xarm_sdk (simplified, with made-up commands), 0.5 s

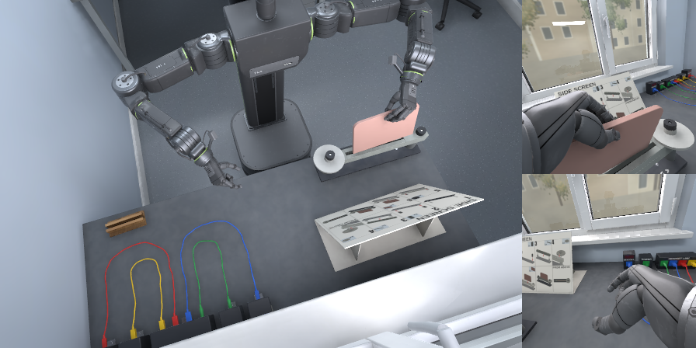R 522 -248 202, 13 72 -68, 98 -18 0, 31, tips 13 9 104, 13 69 105, 5 37 62, -8 34 56, -18 33 50. L 491 266 257, 16 -59 -79, -95 12 -28, 4, tips 12 -28 105, 17 -45 105, 4 -45 105, -10 -44 102, -24 -41 92. Base. Camera 914 -230 1135, -38 5 -92, 29 96 -6
right.set_servo_cartesian([521.6, -248.3, 201.6, -179.6, -47.0, 79.5])
right.set_gripper_position(323)
right.move_thumb(12.7, 9.5, 103.9)
right.move_index(12.7, 68.7, 105.2)
right.move_middle(5.1, 36.6, 62.4)
right.move_ring(-8.1, 33.7, 55.7)
right.move_little(-17.7, 32.7, 49.8)
left.set_servo_cartesian([491.2, 265.7, 257.3, -160.7, -32.6, -108.0])
left.set_gripper_position(41)
left.move_thumb(12.5, -28.2, 104.6)
left.move_index(17.2, -44.7, 105.5)
left.move_middle(3.6, -44.8, 104.9)
left.move_ring(-10.2, -43.5, 102.1)
left.move_little(-23.8, -41.5, 92.2)
base.move(0.0, 0.0, 0.0)

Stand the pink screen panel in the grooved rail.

right.set_servo_cartesian([521.4, -248.4, 201.7, -179.7, -47.0, 79.5])
right.set_gripper_position(324)
right.move_thumb(12.5, 8.8, 104.0)
right.move_index(12.2, 69.3, 105.3)
right.move_middle(5.0, 36.6, 62.6)
right.move_ring(-8.2, 34.0, 55.0)
right.move_little(-17.9, 33.1, 49.4)
left.set_servo_cartesian([486.6, 263.7, 250.6, -164.7, -33.9, -105.3])
left.set_gripper_position(0)
left.move_thumb(13.2, -63.6, 85.0)
left.move_index(15.8, -19.1, 89.7)
left.move_middle(3.8, -38.6, 101.6)
left.move_ring(-10.1, -39.8, 99.9)
left.move_little(-23.2, -39.8, 91.1)
base.move(-0.1, -0.2, 0.0)
